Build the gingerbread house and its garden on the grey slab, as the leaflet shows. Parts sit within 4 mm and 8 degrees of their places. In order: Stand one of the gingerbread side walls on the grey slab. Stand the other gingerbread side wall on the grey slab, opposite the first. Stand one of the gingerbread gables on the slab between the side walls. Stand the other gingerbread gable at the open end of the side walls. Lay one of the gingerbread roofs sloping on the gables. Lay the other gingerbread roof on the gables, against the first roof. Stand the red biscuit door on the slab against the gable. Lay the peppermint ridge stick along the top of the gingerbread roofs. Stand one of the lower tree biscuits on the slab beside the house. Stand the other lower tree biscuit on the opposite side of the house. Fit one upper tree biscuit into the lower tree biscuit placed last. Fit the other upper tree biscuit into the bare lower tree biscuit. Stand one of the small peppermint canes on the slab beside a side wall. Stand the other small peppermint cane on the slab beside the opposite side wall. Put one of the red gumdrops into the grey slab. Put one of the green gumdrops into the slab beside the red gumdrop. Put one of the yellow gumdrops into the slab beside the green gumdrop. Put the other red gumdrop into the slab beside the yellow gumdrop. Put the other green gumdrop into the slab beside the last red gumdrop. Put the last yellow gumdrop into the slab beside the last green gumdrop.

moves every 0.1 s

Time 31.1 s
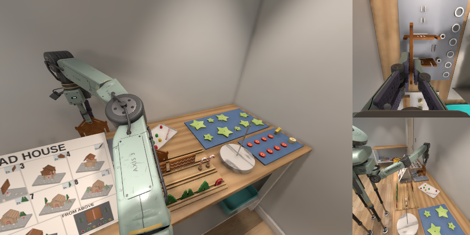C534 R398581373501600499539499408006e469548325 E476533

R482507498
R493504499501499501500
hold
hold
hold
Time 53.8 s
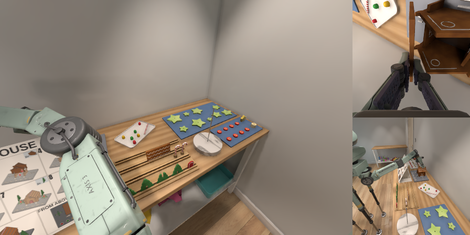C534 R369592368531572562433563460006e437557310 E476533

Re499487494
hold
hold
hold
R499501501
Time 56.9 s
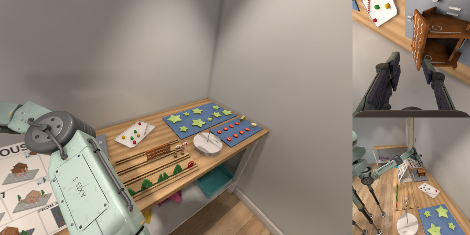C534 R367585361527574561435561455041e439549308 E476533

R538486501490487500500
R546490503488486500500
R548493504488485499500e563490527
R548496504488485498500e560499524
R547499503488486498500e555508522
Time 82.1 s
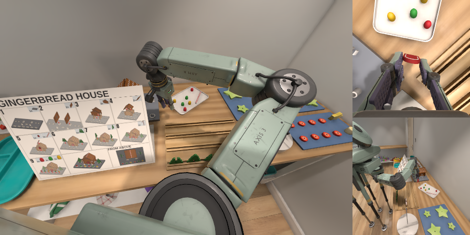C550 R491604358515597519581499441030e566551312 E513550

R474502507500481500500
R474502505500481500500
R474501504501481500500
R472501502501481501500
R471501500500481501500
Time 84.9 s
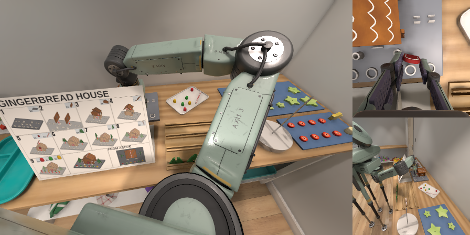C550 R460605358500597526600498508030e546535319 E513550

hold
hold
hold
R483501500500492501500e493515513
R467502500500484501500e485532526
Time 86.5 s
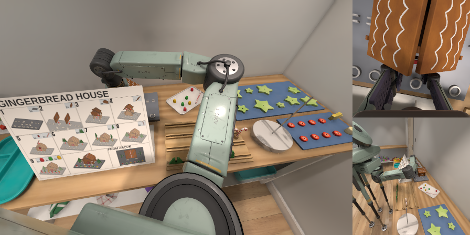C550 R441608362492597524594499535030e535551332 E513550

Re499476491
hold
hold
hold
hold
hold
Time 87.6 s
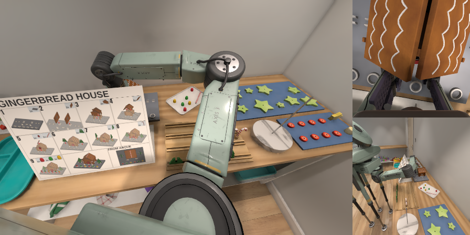C550 R441610363492596526594499535030e535549331 E513550

R500505500
R500505500
R500505500
R500503500
hold
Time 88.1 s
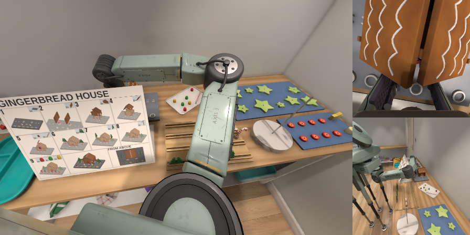C550 R441613363492596526594498534030e535551332 E513550

hold
R500500500500500500508
hold
hold
hold
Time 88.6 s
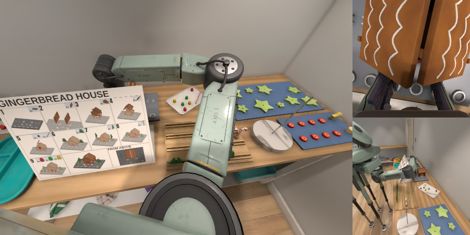C550 R441613363492596526594498535038e535551332 E513550

R500498499
R501492498
R502486496
R502481493e503494497
R505481492500501500500e505503499
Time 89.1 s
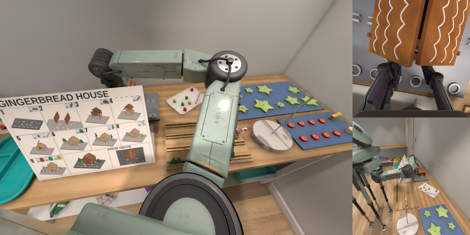C550 R441606360492596526594498534038e535549331 E513550

R513486492499503500500e511507498
R525492494498505499482e520505494
R538495498497507499500
R546496501497509499500
R550498502497510499500
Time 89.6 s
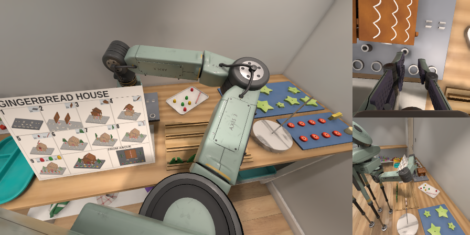C550 R456603359495597524597499525024e548551326 E513550

R552500503496510499500
R551500505496510500500
R551500508495510500500
R551501511495511499500
R550501514496511499500
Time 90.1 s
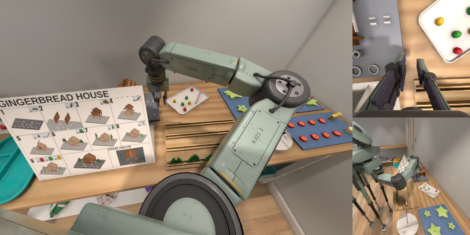C550 R487603363500599516600500504020e566553314 E513550

R549501517496511500500
R548501520496511500500
R546502522496510500500
R544503524496510500500
R544504527496511500500
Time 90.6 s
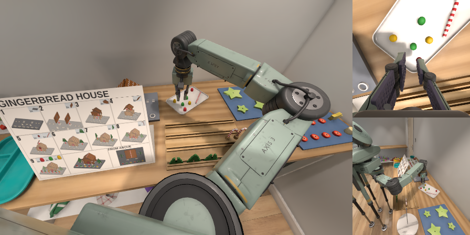C550 R512604375501600508599500484020e574556307 E513550

R543504529497511500500
R541504530497510500500
R538506530497510501500
R533508529497510501500
R527509525498508500500
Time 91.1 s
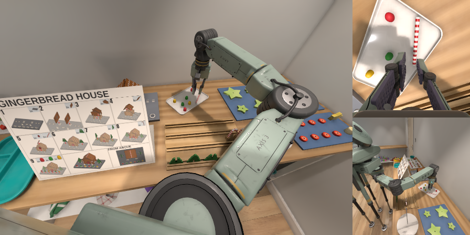C550 R531606389500600501594501467020e572559309 E513550

R517508517499505500500
R508506509
R503503504
hold
R499500500
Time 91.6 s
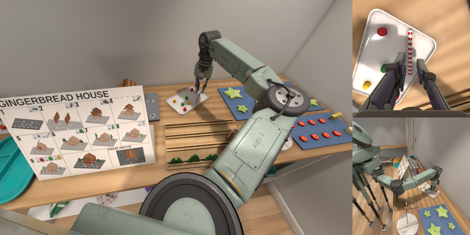C550 R536609394500600500593500463020e571561311 E513550

hold
hold
hold
R499505500
R499510500500501500500
R499516500
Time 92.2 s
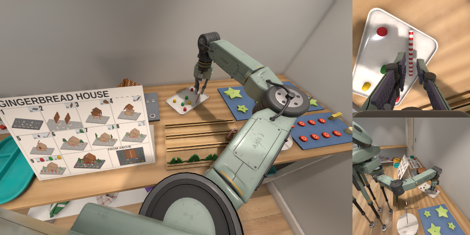C550 R535611394500600500593500462020e571562311 E513550

R499518501
R499517500
R499513500
R500510500
R500508500
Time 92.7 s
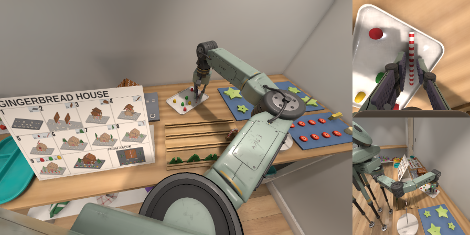C550 R535618394500600500593500462020e572566312 E513550

R500504500
hold
R500500500500500500488
hold
hold
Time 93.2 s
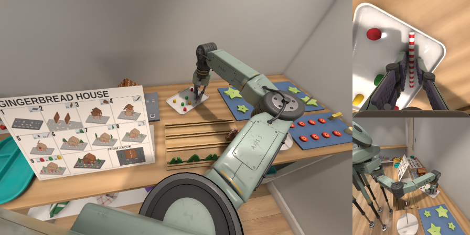C550 R535620394500600500593500462015e572566312 E513550

hold
R500499500
R500493500
R499486500500501500500
R493482499500505500496
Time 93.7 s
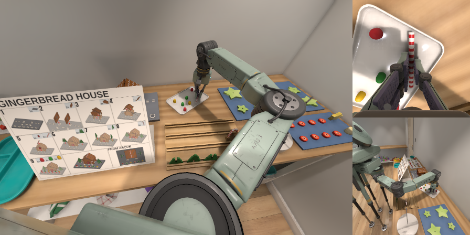C550 R535617394500600500592500462008e572565312 E513550

R486482498500510500500
R480484497500515500500
R477485497500518500508
R477487497499519500500
R477489497499519500500
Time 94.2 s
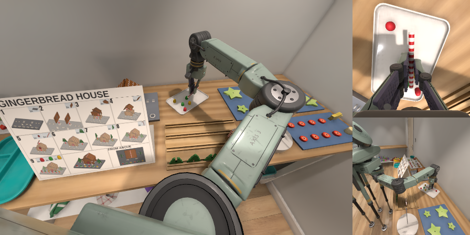C550 R526609393500600501581500441008e568559314 E513550

R476490497500519500500
R476490496500519500500
R476489496500519500500
R476489497500519500500
R476491497500519501500
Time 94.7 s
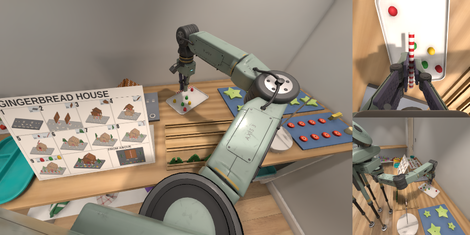C550 R512603391500600500552500415008e563554317 E513550

R475491497500520501500
R475491497500519500500
R475491496500519500500
R476491496500519500500
R476491497500519500500
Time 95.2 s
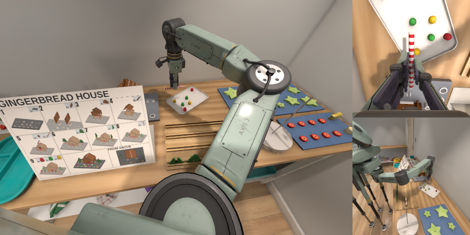C550 R499598389500600500519500402008e556550320 E513550

R475491497500519500500
R474491497500519500500
R475492496500519500500
R475492496500520500500
R475492497500519501500
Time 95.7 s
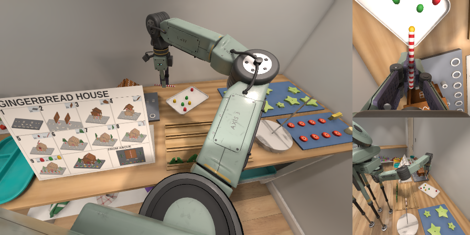C550 R485594387501600500483500402008e548545323 E513550

R475492497500519501500
R476492497500519500500
R475492496500519500500e484499507
R475492496501519500500e484505510
R475493497500519500500
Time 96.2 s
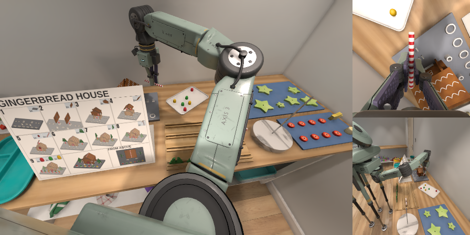C550 R472589385500600500449500414008e539543326 E513550

R475493497500519500500
R475493496500519500500
R474493496501520500500
R474494497500520500500
R475494497500519500500e481504507
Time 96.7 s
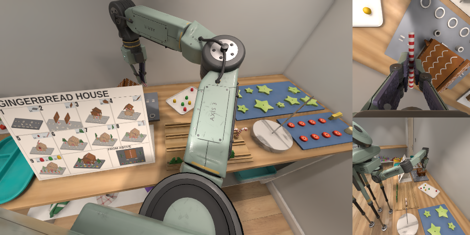C550 R458585383500600500422500438008e528539329 E513550

R475494496500519500500e481507508
R474495496500519500500
R474495496501519500500
R474496497501519500500
R475498497500518501500
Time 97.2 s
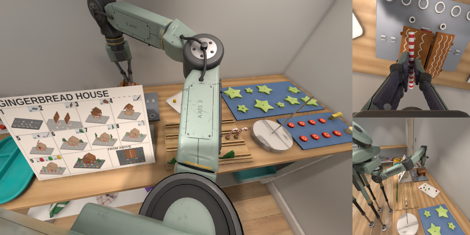C550 R444583381501600501405501469008e517540331 E513550

R479501497500514501500
R485503498500510500500
R492503499500505500500
hold
hold
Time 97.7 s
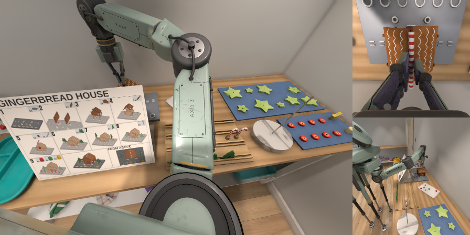C550 R437583380500600500401500484008e512540332 E513550

hold
hold
R501502499
R502504499500501500500
R501506499
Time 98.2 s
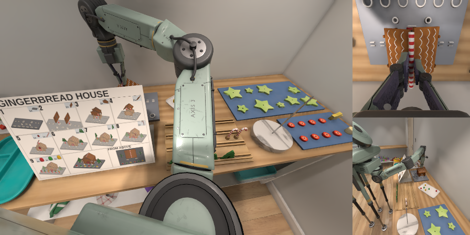C550 R438585380500600500401500485008e512540332 E513550

R500506500
R500506500
R500505500
R500503500
hold
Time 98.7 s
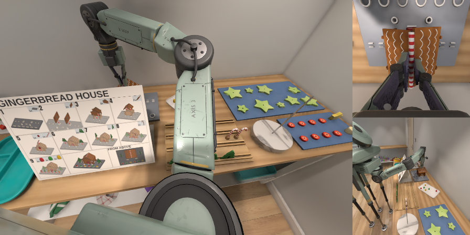C550 R438587380500600500401500485008e513541332 E513550

hold
R500500500500500500510
R500500500500500500508
hold
hold
R500499500
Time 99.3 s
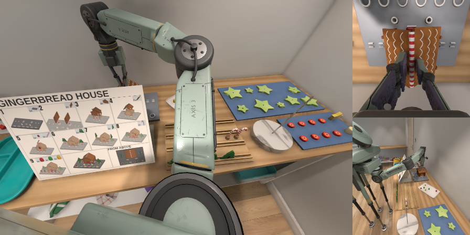C550 R438587380500600500401500485017e513541332 E513550

R500494500
R501488499
R507485497
R516487493499500500500
R529492487498500500500
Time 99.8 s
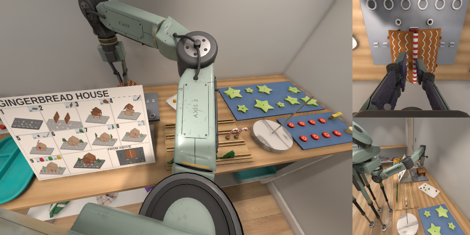C550 R441582378500600500401500485017e516538331 E513550

R540496482496500500529e540500493
R546499479495501500500e545503491
R549501477495501499500e547503487
R548502476495500499500
R548503474495500499500
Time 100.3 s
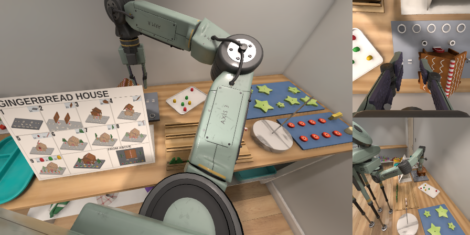C550 R465581367501600493401500486035e539538324 E513550

R547504473495501499500
R545505472495501499500
R544505470495500499500
R543505468494500499500
R543506467494501499500
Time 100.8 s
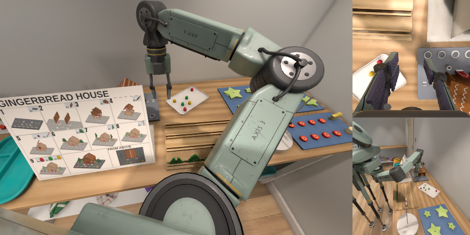C550 R489584351502599485401500487046e562540311 E513550

R541507466495501499500
R540507465495500499500
R539507463494500499500
R537507462495501499500
R536508460495501499500
